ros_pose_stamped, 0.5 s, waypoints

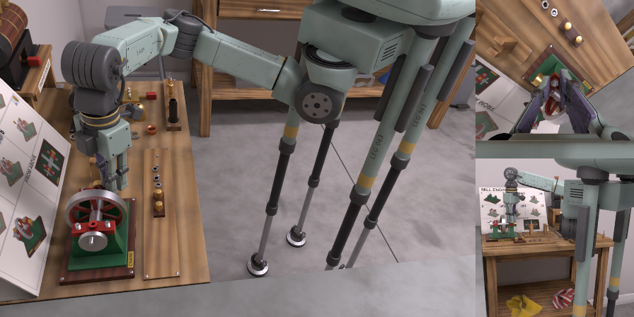R 725 -105 116, 0 0 -100, -19 98 0, 17. Base. Camera 955 425 666, -56 -51 -65, -73 68 9
pose: {position: {x: 0.7252, y: -0.1050, z: 0.1159}, orientation: {x: 0.096, y: -0.995, z: 0.000, w: 0.000}}
gripper: {position: 0.0169}
base: {forward: 0.0000, left: 0.0000, turn_left: 0.000}

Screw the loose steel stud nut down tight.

pose: {position: {x: 0.7259, y: -0.1031, z: 0.1151}, orientation: {x: -0.163, y: -0.987, z: 0.000, w: 0.000}}
gripper: {position: 0.0100}
base: {forward: 0.0000, left: -0.0001, turn_left: 0.000}
